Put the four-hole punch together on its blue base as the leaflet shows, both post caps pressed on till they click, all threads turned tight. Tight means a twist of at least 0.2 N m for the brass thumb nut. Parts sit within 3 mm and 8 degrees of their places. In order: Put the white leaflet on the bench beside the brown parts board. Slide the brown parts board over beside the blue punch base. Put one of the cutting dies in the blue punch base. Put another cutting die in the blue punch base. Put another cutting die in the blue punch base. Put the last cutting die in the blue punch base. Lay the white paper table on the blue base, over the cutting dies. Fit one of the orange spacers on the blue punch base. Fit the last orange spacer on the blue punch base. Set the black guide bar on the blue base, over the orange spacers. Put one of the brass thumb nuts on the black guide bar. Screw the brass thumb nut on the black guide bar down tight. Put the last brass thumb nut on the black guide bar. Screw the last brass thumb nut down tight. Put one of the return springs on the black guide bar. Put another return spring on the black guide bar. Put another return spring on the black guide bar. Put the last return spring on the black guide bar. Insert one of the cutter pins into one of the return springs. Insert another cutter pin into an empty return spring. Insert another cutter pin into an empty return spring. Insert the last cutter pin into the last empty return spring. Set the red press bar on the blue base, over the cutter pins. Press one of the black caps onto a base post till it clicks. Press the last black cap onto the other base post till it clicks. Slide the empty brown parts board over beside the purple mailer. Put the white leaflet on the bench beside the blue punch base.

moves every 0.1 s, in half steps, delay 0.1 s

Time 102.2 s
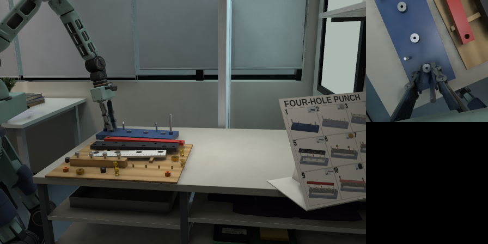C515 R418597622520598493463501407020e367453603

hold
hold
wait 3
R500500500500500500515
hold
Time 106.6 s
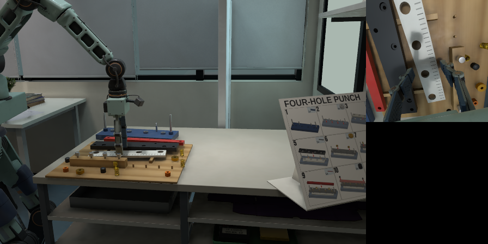C515 R444596545500600501497501400069e380465540

R500514500
R500508500
hold
hold
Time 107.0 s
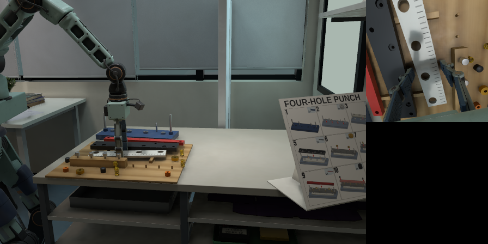C515 R444599545500600501497501400069e382467540

R498500501500500500460
R498500501500500500460
R500500500500500500460
R500500500500500500460
R500500500500500500490
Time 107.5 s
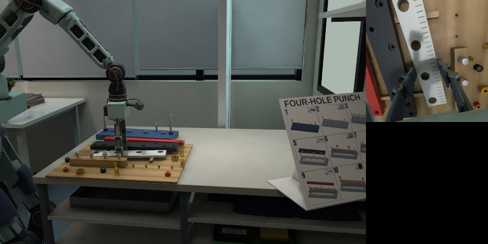C515 R444599545500600501497501400056e382467540

R500502500500500500490
R500502500500500500490
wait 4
R500486500
R500470504
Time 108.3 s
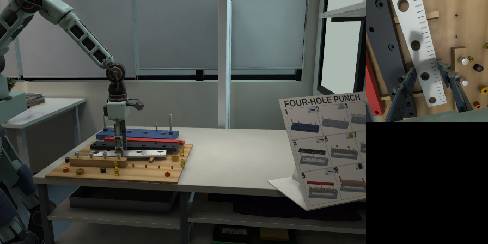C515 R444599545500600501497501400056e382467540

R500452528497502499500
R500442556496506500500
R501438585494508500500
R501442601493510503500e493468565
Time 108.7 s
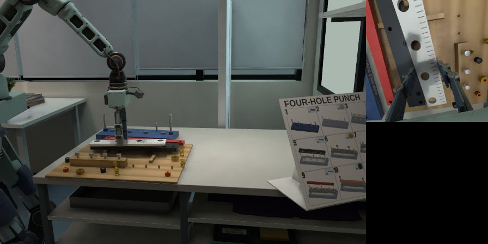C515 R444590551501600500495500400056e379461546

R502446609492510501500
R503452613494510500500
R501456613494510500500
R501458613494510500500
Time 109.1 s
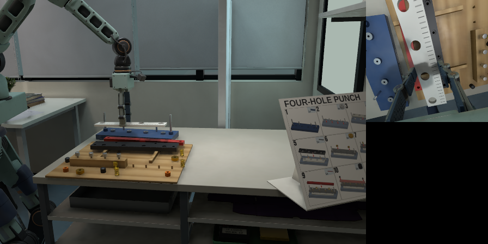C515 R443577578500600493487493401056e377454561

R500462616493510503500
R501468613493510503500
R502478604494508500500
R501488590496508500500e511516545
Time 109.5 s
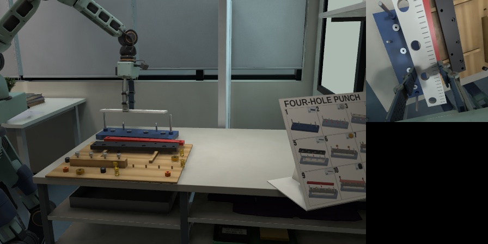C515 R443569602497599488479487403056e378454576

R500502560498506501500
R501522536
R500552517500500500500
R500578506
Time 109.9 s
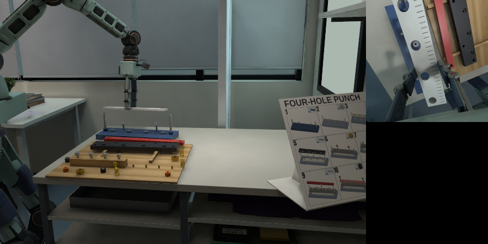C515 R443572614496599486476485404056e381458584

R500584500
R501574497
R499554498
R500532500
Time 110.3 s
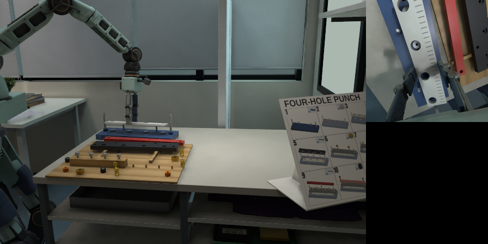C515 R443587615496599485476485404056e387466587

R500512500
R500502500
hold
hold
R500500500
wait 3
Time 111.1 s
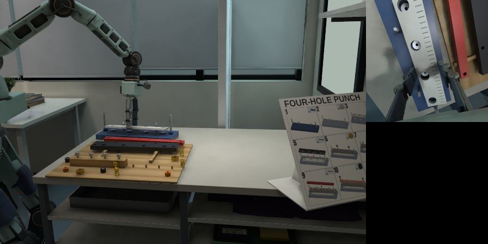C515 R443592614496599486476485404056e388468588

R500506500
R500512500500502500500
R500514500
R500510500
R499504496
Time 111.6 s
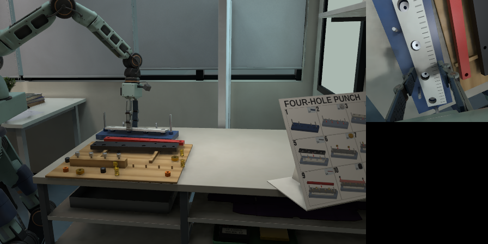C515 R443594614496599486475485404056e389470588

R499502492502500499500
R499502492507500497500
R498504494513500495500
R499506496517502495500
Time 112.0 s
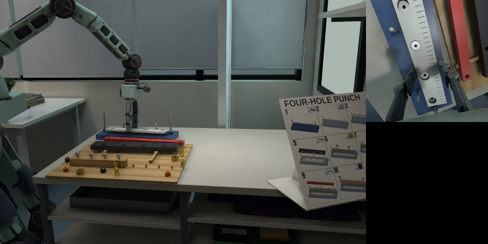C515 R443595613497599488475488404056e389469586

R499506498519502495500
R500506500514502497500
R500506500
R500506500501500502500
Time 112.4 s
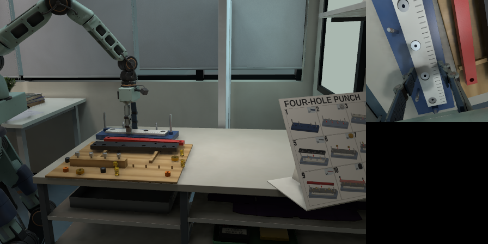C515 R443596613501600501475501403056e388467579

hold
hold
hold
hold
R500500500500500500513
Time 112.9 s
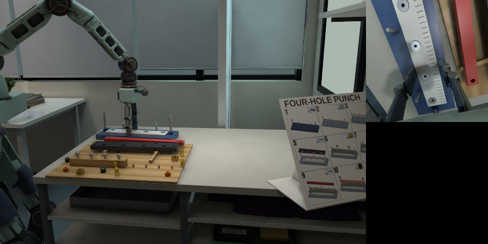C515 R443597613500600501475501403056e389467579

hold
hold
hold
hold
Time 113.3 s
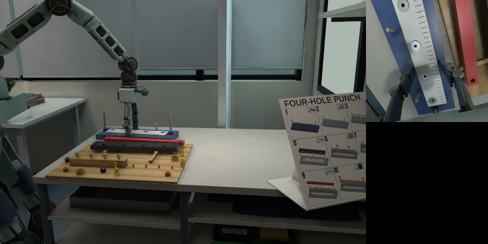C515 R443597613500600501475501403069e389467578

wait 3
R500484500
R498468494500502500500
R488452475501508502500e477468475
R478448449501516504500e470460460
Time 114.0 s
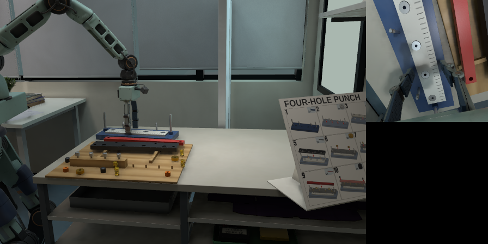C515 R443594612500600501474501403069e387465578

R469452420502524506500e461456451
R460464402503530507462e459458445
R456476393503534507500e460464442
R455484391504534509500
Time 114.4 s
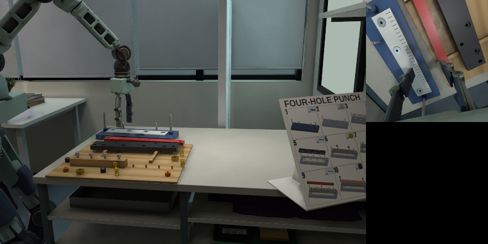C515 R437584597497600503458502409066e379456568

R455490389504534509500
R454494387505534509500
R452500388505536509500
R452502388505536507500
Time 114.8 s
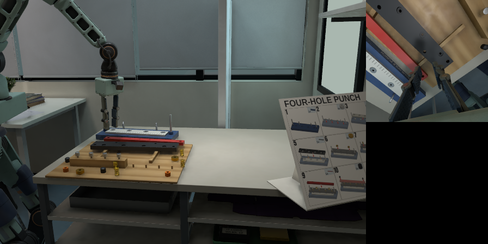C515 R427581573493599508437502423031e371450555

R453506390505534507500
R454508387507534506500
R453512390507534506500e473508437
R450514389507536506500
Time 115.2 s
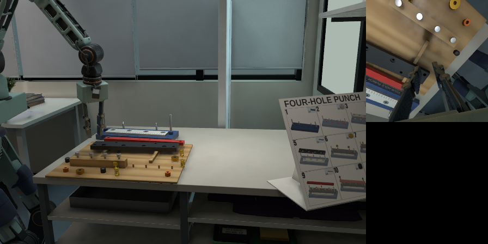C515 R418582551492599513420502440031e365449544

R452518392507534506500
R453524396506534504500
R459528411505530502500
R465530432505522502500
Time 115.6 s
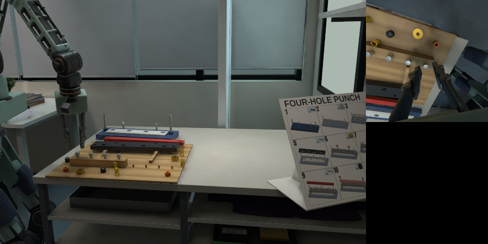C515 R408586527492597521407501463031e359452530

R480528460503514501500
R489524483500506500500
hold
R500504500
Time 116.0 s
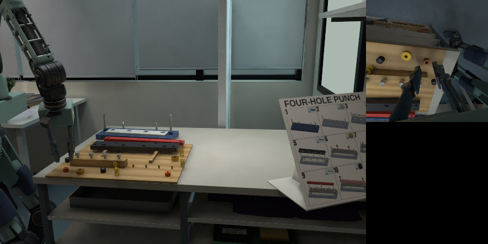C515 R402592514495596526403501477031e358457523

hold
R500500500500502500500
hold
R500500500500500500500
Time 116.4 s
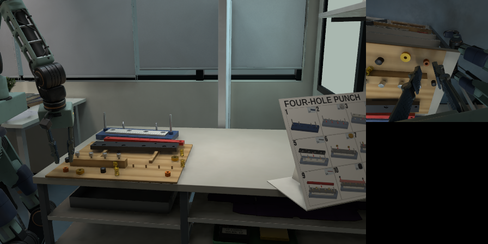C515 R402593514495597526403501478031e358457523

hold
hold
hold
R501506502
R501514504503500501500
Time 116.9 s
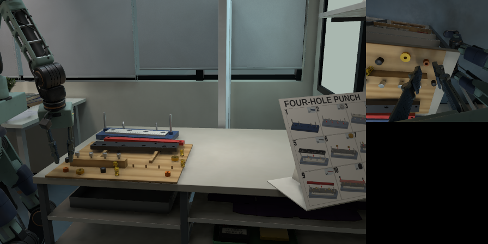C515 R402593514495597526403501478031e358457523

R500524504
R498530507
R498528507
R498520507
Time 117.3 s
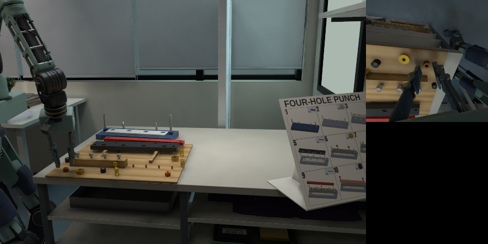C515 R402598515494596527403501478031e360460521

R497514503
R499508503
R500504500
hold
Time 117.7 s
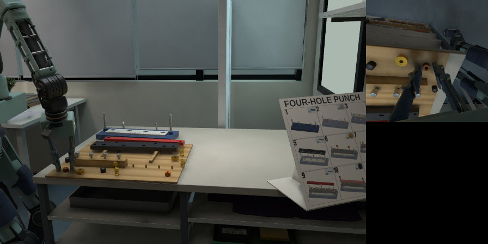C515 R402601516495596527403501478031e362462520

R500500500500498500469
hold
R500500500500500500500
hold
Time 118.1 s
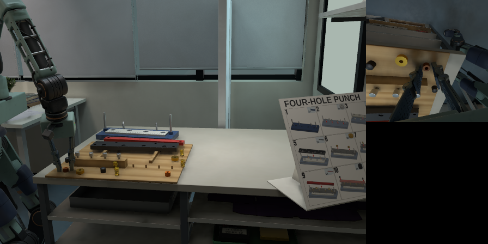C515 R402601516494596527403501477022e362462520

hold
hold
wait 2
R500484500
R501466502
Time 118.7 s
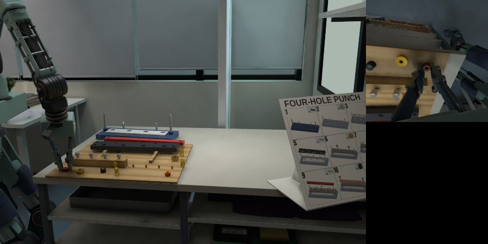C515 R402601516494596527403501477017e362462520

R504446505
R510436515500502500500
R529438540500506500500e487464537
R547446565500510500500e500470543
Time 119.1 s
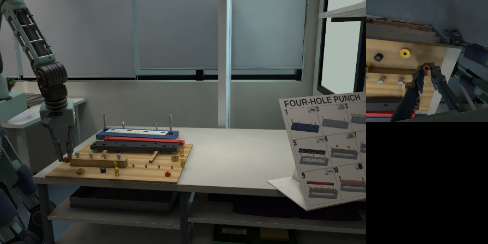C515 R402593517495596526403501477017e358455525

R558458583501512502500e513478549
R563466591501514502500e519484548
R566476592500514500500e522490545
R567480594500514500500e525494542
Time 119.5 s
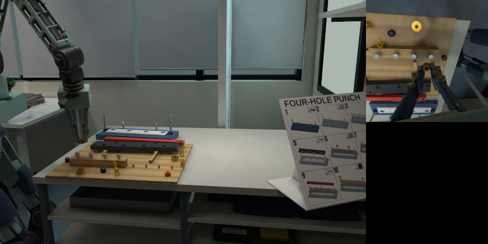C515 R414581534496596526401500486017e360450535

R567484594499514498500
R569488595499514498500
R567490594502514499500
R567492594502516499500
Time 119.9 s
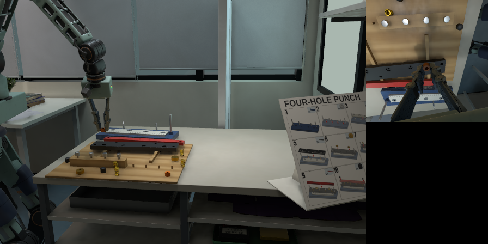C515 R428577555499597526400500497017e366449545

R567496594501516497500
R568498596501514497500
R568500596502514499500
R567502594500514500500
